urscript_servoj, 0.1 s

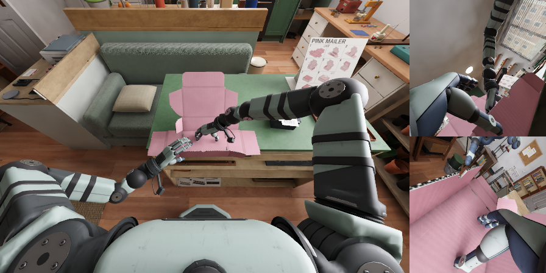R joints 111 18 38 96 4 -18 -89, 477 -12 863, 2 2 -100, 7 100 2, 81, tips 13 -8 102, 18 88 104, 3 90 105, -11 90 102. L joints 77 61 35 132 -61 -10 -134, 366 75 950, 51 -72 -46, -26 38 -89, 81, tips 13 11 103, 17 -89 104, 3 -89 106, -10 -90 102. Torso joints 723. Base. Head 0 57. Camera 120 1 1443, 54 0 -84, 0 -100 0
servoj([1.9338, 0.3089, 0.6718, 1.6709, 0.0644, -0.3146, -1.5485]) # right
rq_move(0) # right
set_thumb([0.013, -0.008, 0.102]) # right
set_index([0.018, 0.088, 0.104]) # right
set_middle([0.003, 0.090, 0.105]) # right
set_ring([-0.011, 0.090, 0.102]) # right
servoj([1.3361, 1.0596, 0.6077, 2.3111, -1.0574, -0.1701, -2.3400]) # left
rq_move(0) # left
set_thumb([0.013, 0.011, 0.103]) # left
set_index([0.017, -0.089, 0.104]) # left
set_middle([0.003, -0.089, 0.106]) # left
set_ring([-0.010, -0.090, 0.102]) # left
set_torso([0.723])
set_base([0.000, 0.000, 0.0000])
set_head([-0.0017, 0.9992])

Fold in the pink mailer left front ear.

servoj([1.9168, 0.2835, 0.6610, 1.6552, 0.0867, -0.3136, -1.5419]) # right
rq_move(35) # right
set_thumb([0.013, -0.006, 0.103]) # right
set_index([0.018, 0.090, 0.104]) # right
set_middle([0.004, 0.081, 0.108]) # right
servoj([1.3392, 1.0597, 0.6088, 2.3085, -1.0557, -0.1687, -2.3337]) # left
rq_move(1) # left
set_index([0.018, -0.089, 0.105]) # left
set_ring([-0.011, -0.090, 0.102]) # left
set_base([0.000, 0.000, 0.0002])
